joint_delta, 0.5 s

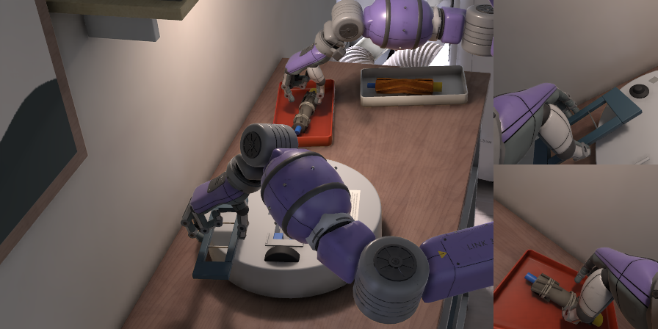R joints 117 50 -73 71 -109 62 -162, 693 -328 59, 0 0 -100, 100 5 0, 30, tips 15 15 125, 15 77 125, 6 44 74, -10 40 65. L joints 126 44 -75 86 61 -83 51, 664 232 138, 0 0 -100, -98 -20 0, 54, tips 15 -12 125, 24 -81 125, 6 -81 125, -11 -43 56. Torso joints 286. Base. Camera 152 1186 1064, 34 -73 -59, -93 -35 -11

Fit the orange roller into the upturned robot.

R538591489660382678849499t500500500i500500500m500500500r500500501 L500500500500500500500485t503461490i498521496m500519495r500500500 B500500500
